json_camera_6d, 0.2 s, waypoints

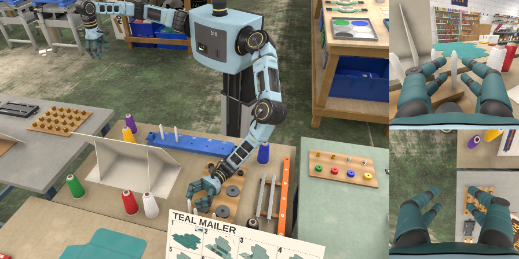R -483 -388 1390, 7 77 64, -29 63 -72, 49, tips 19 -33 131, 19 33 131, -19 33 131, -19 -33 131. L -4 273 1043, -68 50 -54, -73 -39 56, 26, tips 19 21 131, 19 -21 131, -19 -21 131, -19 21 131. Base. Camera 968, -7 -77 -64
{"right": {"position": [-0.483, -0.388, 1.390], "rotation": [0.955, 0.136, -0.263, -0.288, 0.628, -0.723], "gripper": 0.049, "thumb": [0.019, -0.033, 0.131], "index": [0.019, 0.033, 0.131], "middle": [-0.019, 0.033, 0.131], "ring": [-0.019, -0.033, 0.131]}, "left": {"position": [-0.004, 0.273, 1.043], "rotation": [-0.064, -0.773, -0.631, -0.733, -0.393, 0.556], "gripper": 0.026, "thumb": [0.019, 0.021, 0.131], "index": [0.019, -0.021, 0.131], "middle": [-0.019, -0.021, 0.131], "ring": [-0.019, 0.021, 0.131]}, "base": [0.000, 0.000, 0.000]}

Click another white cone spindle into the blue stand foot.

{"right": {"position": [-0.483, -0.388, 1.390], "rotation": [0.957, 0.128, -0.261, -0.282, 0.631, -0.723], "gripper": 0.049, "thumb": [0.019, -0.033, 0.131], "index": [0.019, 0.033, 0.131], "middle": [-0.019, 0.033, 0.131], "ring": [-0.019, -0.033, 0.131]}, "left": {"position": [-0.014, 0.281, 1.034], "rotation": [-0.064, -0.766, -0.639, -0.739, -0.394, 0.546], "gripper": 0.020, "thumb": [0.019, 0.016, 0.131], "index": [0.019, -0.016, 0.131], "middle": [-0.019, -0.017, 0.131], "ring": [-0.019, 0.017, 0.131]}, "base": [0.000, 0.000, 0.000]}
